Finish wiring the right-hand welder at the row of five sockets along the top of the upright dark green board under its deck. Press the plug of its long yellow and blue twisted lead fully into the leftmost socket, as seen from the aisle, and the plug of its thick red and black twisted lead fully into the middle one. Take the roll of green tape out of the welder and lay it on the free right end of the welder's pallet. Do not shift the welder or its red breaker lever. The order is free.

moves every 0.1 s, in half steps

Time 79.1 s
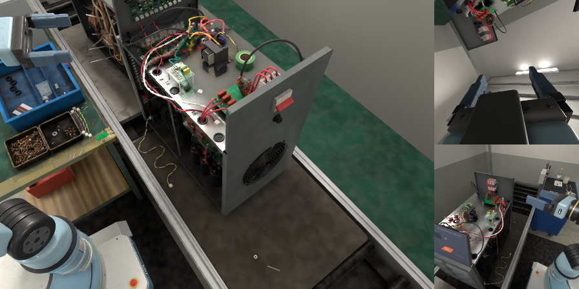C558 R420608390597510521480486597094e328603272

R500502500
R502502500502502500500
R506504503506502503500
R513506506511506506500
R519508508519508510500
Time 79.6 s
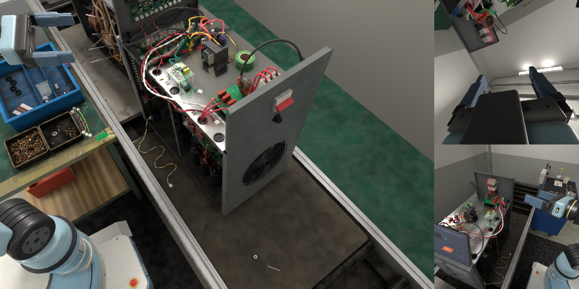C558 R422608391597512519484480597094e328602274

R526512513524512513500
R532512514530514514500
R533514518532516514500
R534514516532516516500
R533514518532514516500
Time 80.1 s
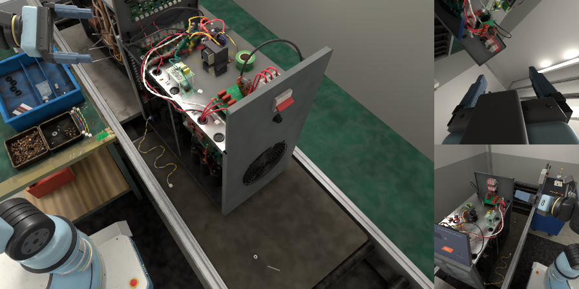C558 R430611396597521511501453588094e332597285

R534512516532514516500
R532514516532516516500
R534514516530516516500
R533514518530516514500
R533514518532516514500
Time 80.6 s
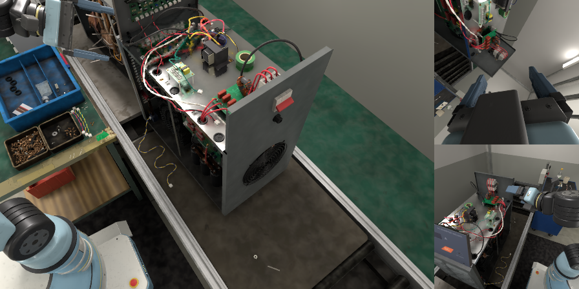C558 R439615400594533504521431569094e338594296

R531514518532516514500
R531512518530518512500
R533514518528520511500
R534514516528522511500
R532512516530522512500
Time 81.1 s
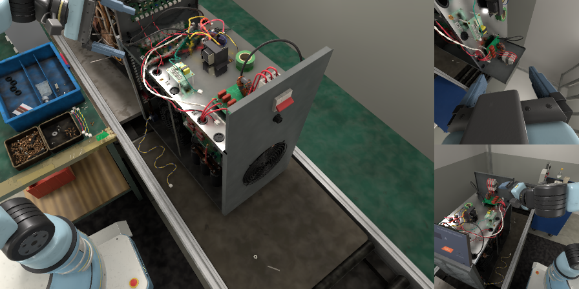C558 R448618405590543498540419542094e345591306

R531514518530522512500
R533514518528522511500
R533514518528522511500
R531512518530520512500
R531512518530520512500
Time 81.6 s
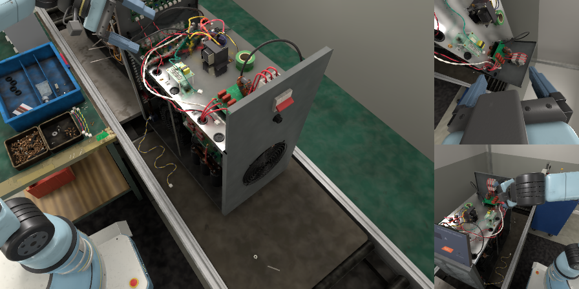C558 R457621410584554494555417509094e353590316

R533514518528522511500
R533514518528524511500
R533514518527524509500
R531512518527524509500
R531514520527526509500
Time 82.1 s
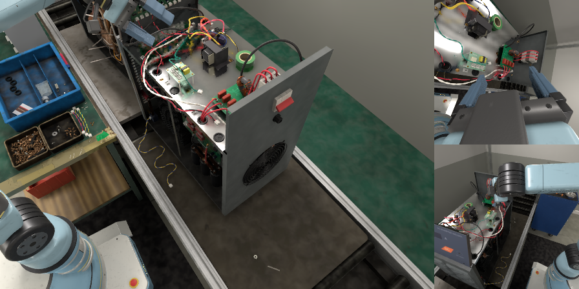C558 R466624415576564491561424476094e362590325

R533512518525528509500
R533514518524526511500
R533514518524526511500
R533512518525528509500
R533514520525528509500
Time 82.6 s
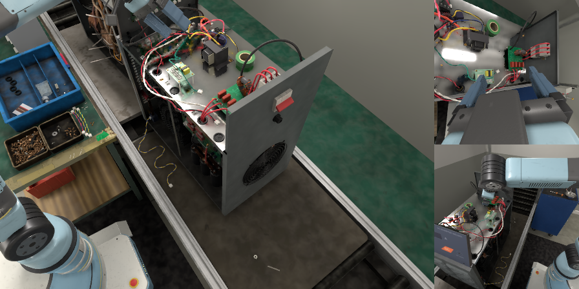C558 R476627421567573488556439444094e372592335

R531512520525526509500
R531512520525526509500
R533512520525528509500
R533512520525528509500
R535514521523530508500
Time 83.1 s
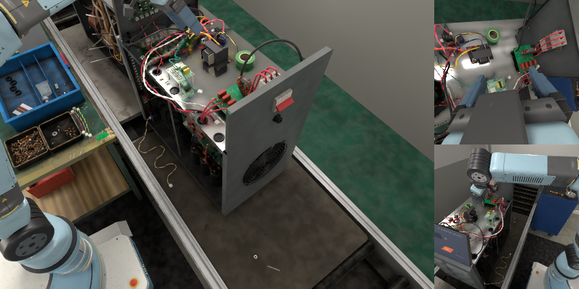C558 R484630426558581490543459419094e381595344

R533512518523530508500
R533514520521530510500
R533512520521530510500
R534514523521530508500
R535512521521532508500
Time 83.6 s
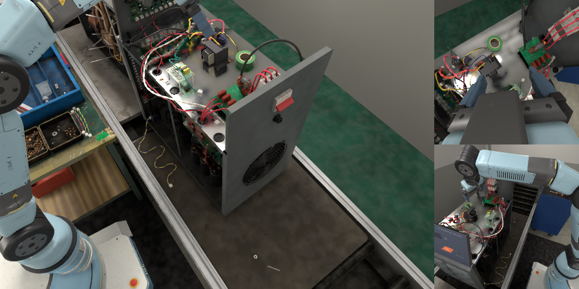C558 R494633432548587491520480404094e393600353

R532512522521532510500
R534514523521530510500
R533516518519530508500
R535522519517528507500
R539532519513524506500
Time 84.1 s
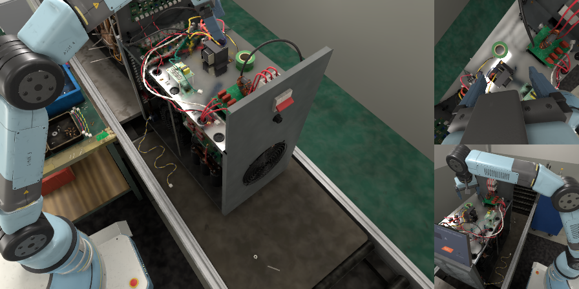C558 R503638438538592495493497400094e404607362

R541542518509522504500
R542554516506518503500
R545562512504516503500
R543564512502514502500
R537556511500510502500
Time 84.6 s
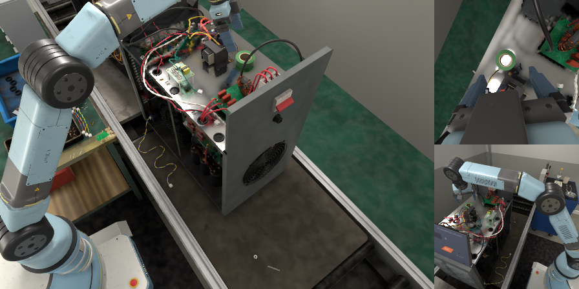C558 R515653442534594492478500403094e415616370

R527542507500508502500
R520528504500506502500
R508514501
R502506500
hold
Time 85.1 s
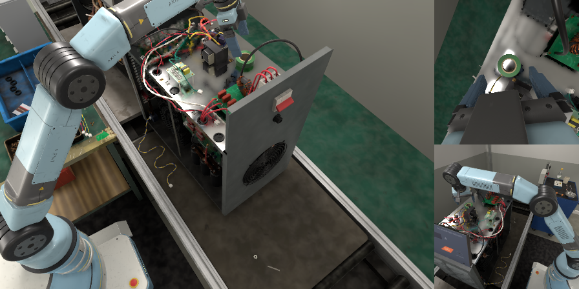C558 R519658443533594491474500403094e419621374

hold
hold
hold
hold
hold
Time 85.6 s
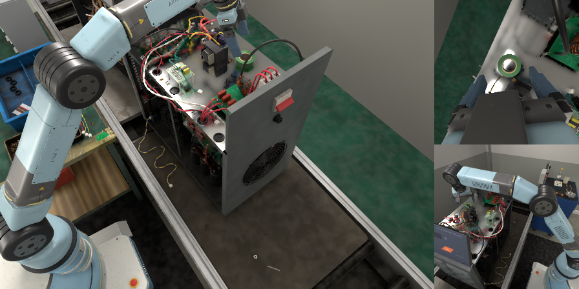C558 R519658443533594491474500403094e419621374

R496502497
hold
hold
hold
R501504496500502500483
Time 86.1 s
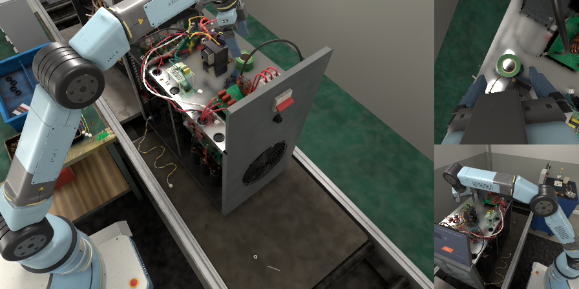C558 R519658443533594491474500403094e419620373

R505512495502506500500
R510522492502508500500
R512530488500508502500
R515536486500508502500
R514538488502508502500
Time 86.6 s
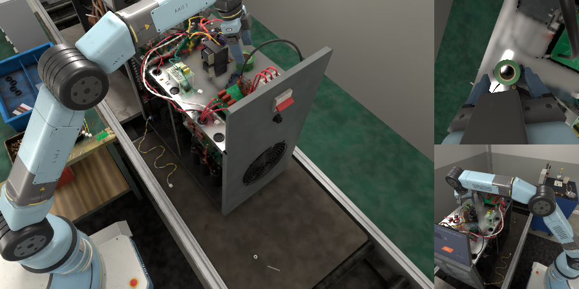C558 R522665440531594489467500405077e421622373

R508532491
R503524494500502500500
R500514498
R500510500
R500506500
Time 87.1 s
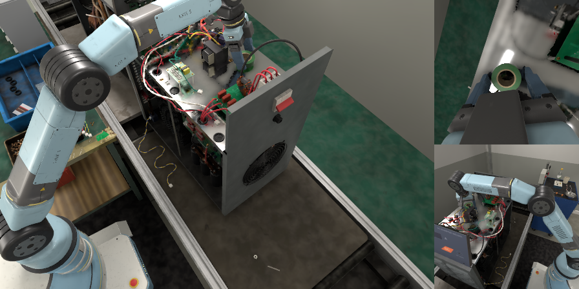C558 R523670440531595489466500406077e421622373

hold
hold
hold
R498500500500500500460
R498500500500500500460
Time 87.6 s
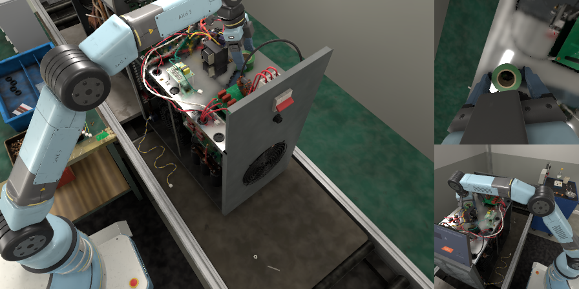C558 R523670440531595489466500406072e422622373

R498502500500500500460
R498502498500500500460
R498500498500500500490
R498500498500500500490
R498500500500500500490
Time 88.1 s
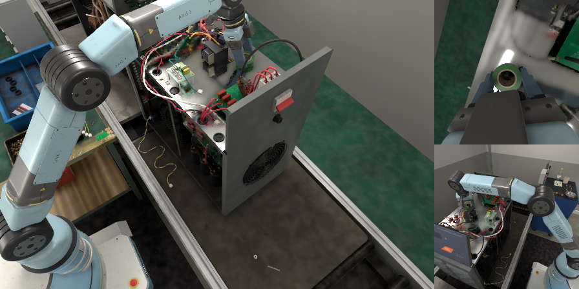C558 R523670440530595489466500406060e422622373

hold
hold
hold
hold
hold
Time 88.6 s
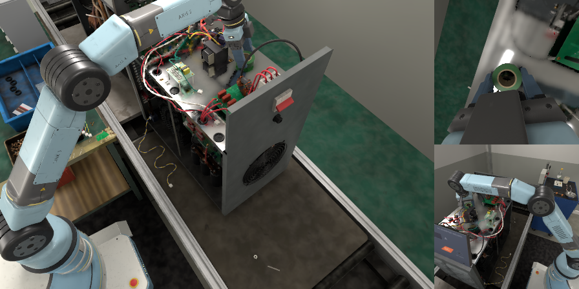C558 R523670440530595489466500406060e422622373

R498496498
R498488498
R496472497
R492460497
R483442491
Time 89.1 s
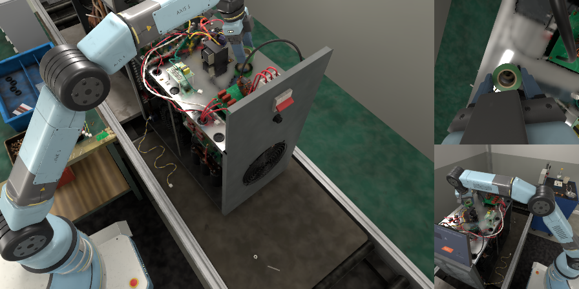C558 R522663439530595489466500406060e421622373

R473432483
R461432468500498500500
R449442456500496500500
R440460440500496500500
R433478431500494500500
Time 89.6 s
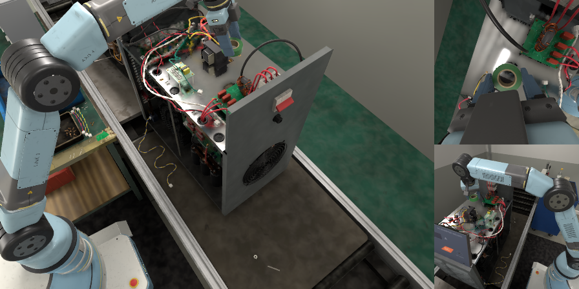C558 R510649428531595490469500405060e411611364

R431492422500492500500
R428498418500492500500
R428500416500494502500
R430502416500492502500
R430502418500492500500
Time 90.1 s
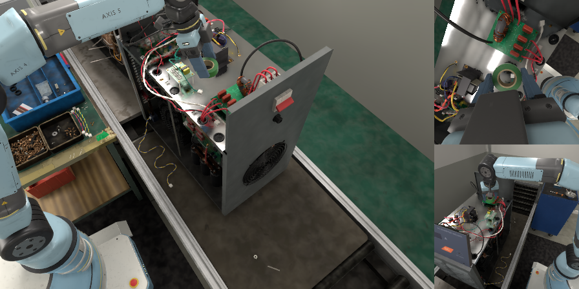C558 R494648408532595492475500403060e389596343

R428502418500492500500
R430502416500492502500
R437506413500492502500
R449512411500492500500
R466520410500492500500
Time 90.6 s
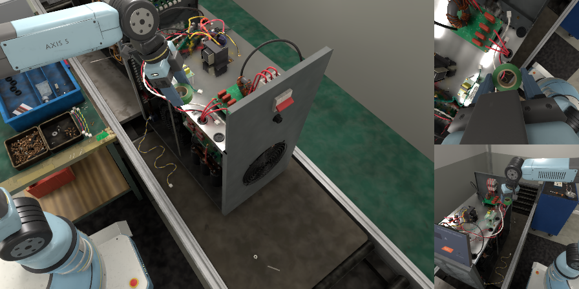C558 R476650383532594495484501401060e367590325

R486528408500490500500
R501536405498490500500
R512540403498490502500
R516542403500490502500
R518544402500490500500
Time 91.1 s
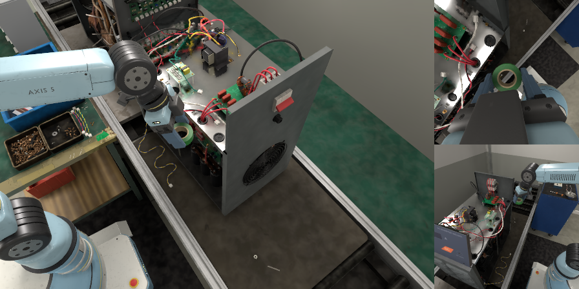C558 R478660358532595498493500400060e358590317

R518546404500490498500
R523550411500490500500
R531556422500492500500
R543564433
R551570442498498500500
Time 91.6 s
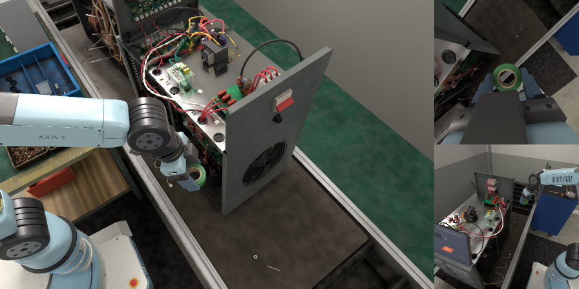C558 R486675336532595500500501400060e360590317

R558576448
R558578452
R560578452
R560578452
R560578452
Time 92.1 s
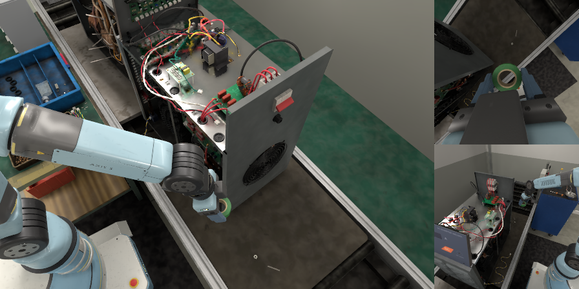C558 R501693325532595500500500400060e381592324

R560576452
R559578454
R559578456
R559580468
R558582482
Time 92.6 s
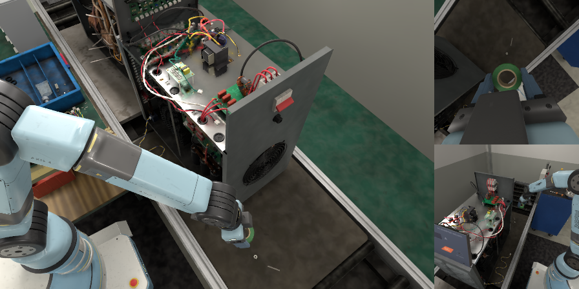C558 R519717313532595500500500400060e406600326

R557586498
R555588508
R555590520
R555590522
R556590525
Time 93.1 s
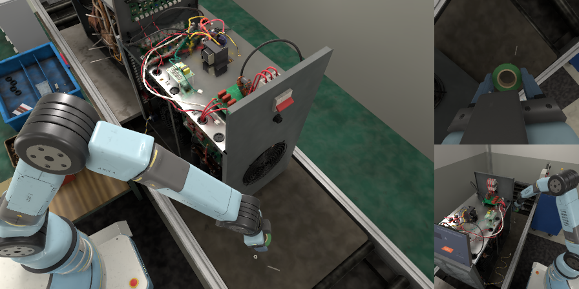C558 R533738316532595500500500400060e429612329

R557590523
R554590524
R554588524
R556588525
R556590525
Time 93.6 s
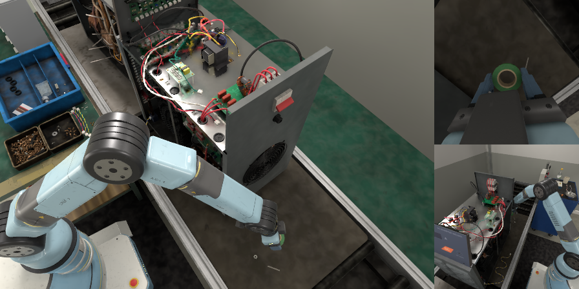C558 R550764323532595500500500400060e449630332

R553588524
R549584521
R539576517
R528570511
R515554505
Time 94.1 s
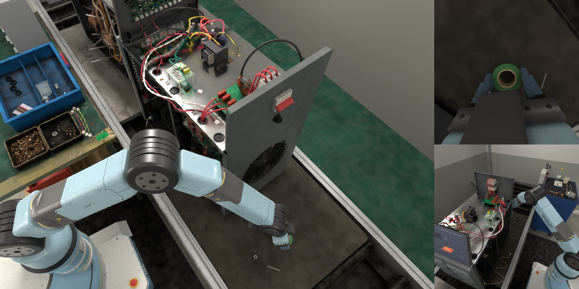C558 R560785328532595500500500400060e463649335

R506540501
R502524502
R500516502
hold
hold
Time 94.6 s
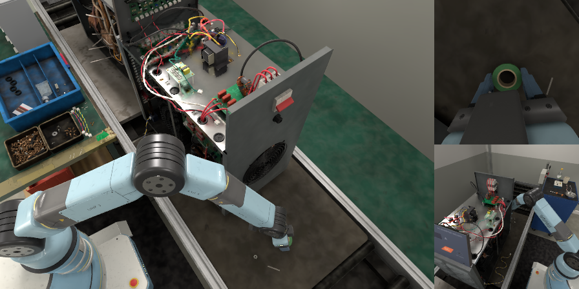C558 R561790328532595500500500400060e466654335

hold
R498504498
R498508498
R500512500
R500512500
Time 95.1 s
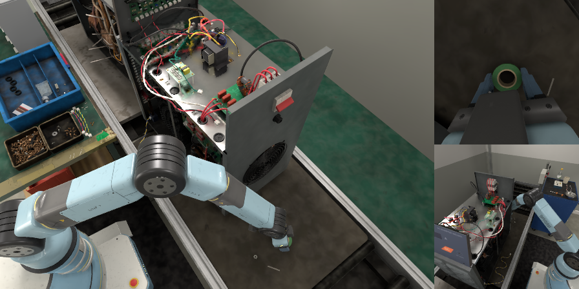C558 R561791328532595500500500400060e466655335

R498512500
R498512498
R498512500
R498500500
R498500500
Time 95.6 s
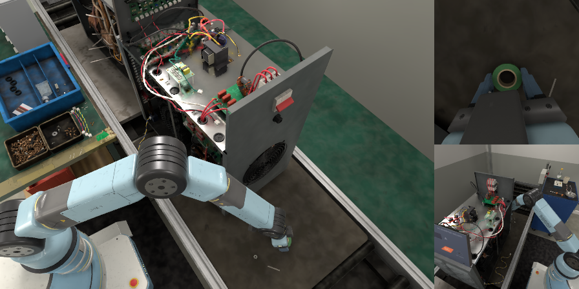C558 R561792328532595500500500400060e467656334

hold
hold
hold
hold
R500500500500500500516
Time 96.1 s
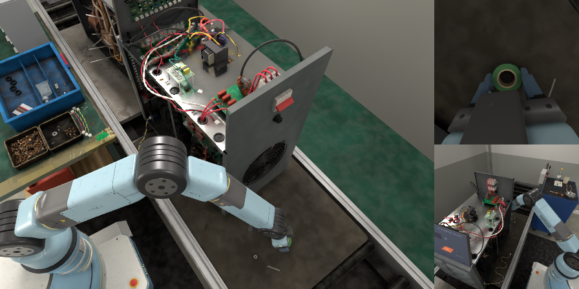C558 R561793328532595500500500400060e467656335

hold
hold
R498502498
hold
hold
hold
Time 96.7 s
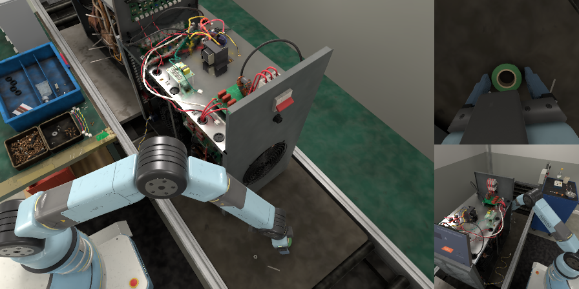C558 R561793328532595500500500400076e467656334

hold
R500492500
R498484500
R494470499
R486462497500502500460
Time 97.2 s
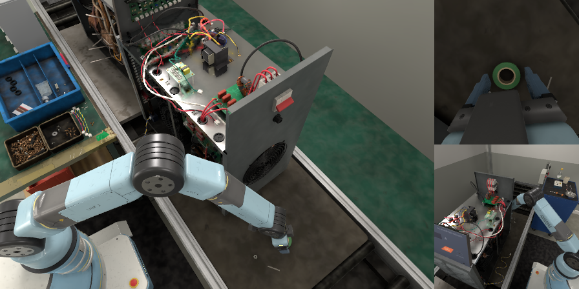C558 R560788328532595500500500400076e466653335

R469456494500504500460
R445462490500504500460
R423468486500506498460
R406476483500508498500
R396480481500508500500
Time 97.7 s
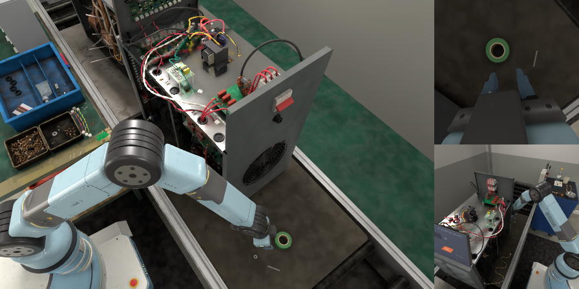C558 R542779324533594498494500400038e456638333

R394482478500510500500
R392484478500510500500
R392484478500510500500
R394484480500510500500
R396484489500508500500
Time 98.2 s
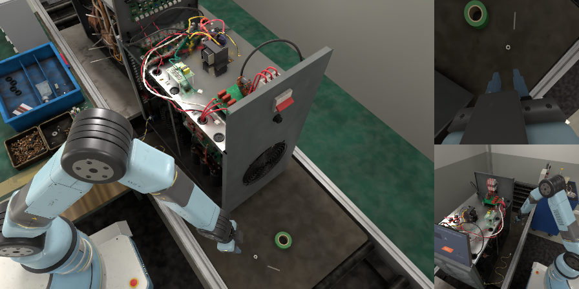C558 R513774319534594495485500401030e442623329

R403488507502508502500
R410494526502510502500
R418502550499510504500
R424504569501510504500
R428506580501508504500
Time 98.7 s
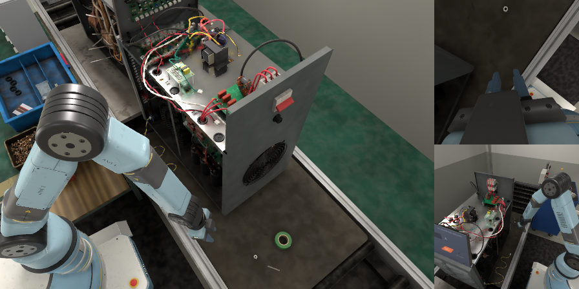C558 R491773331531595493477501403030e432616337

R428506582501508504500
R429508587501508504500
R429508585501510504500
R428508584501510506500
R428508584501508506500
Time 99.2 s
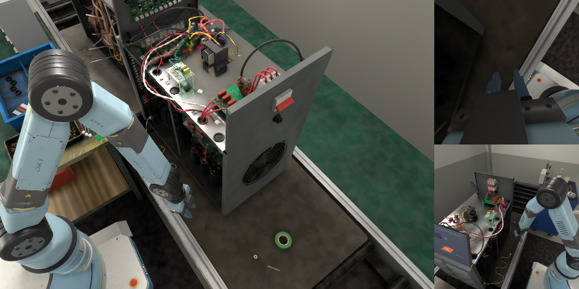C558 R472775354527596492469500405030e420615360

R430508583501508504500
R432508581501510504500
R439510576503514507500
R449512568505518507500
R464516554505524507500
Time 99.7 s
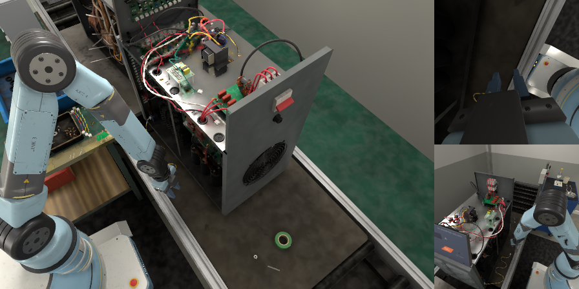C558 R456777374521597491457501410030e403617382

R473520546506530509500e462526562
R480522541508534512500e473530556
R483522538508534512500e484528544
R486520532506530509500e490522533
R489518526505526507500e493518525
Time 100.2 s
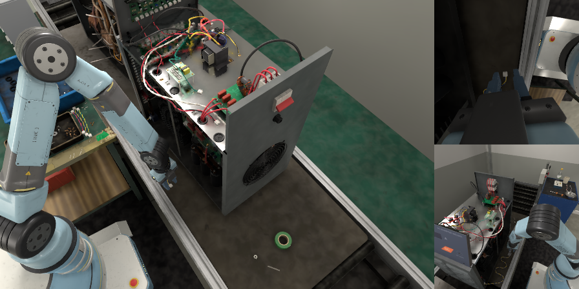C558 R451782384509599492432501426030e397625396

R492514519505520505500
R494510511503512505500
R497504506
R497502504500502500500
hold
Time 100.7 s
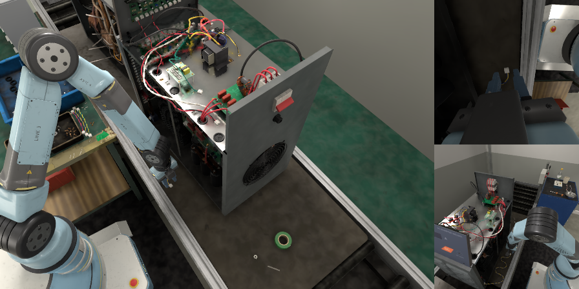C558 R450784386506600493426500432030e397627398

hold
hold
R498506502502500502492
R495514505504500503500
R492524509507502505500
R492530511507502505500
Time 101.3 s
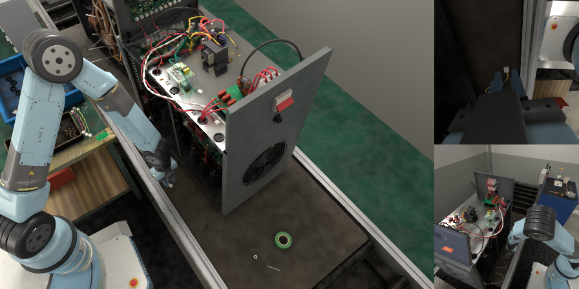C558 R449786387504600496426500433022e401627397

R494532509507502505500
R492530509505502505500
R495522503
R498512502
R500506500502500500500
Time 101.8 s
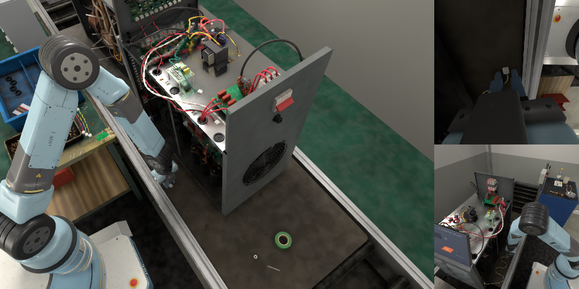C558 R448792389500600499425500434022e409630395

hold
hold
R498500500
hold
R498506500
R498512500
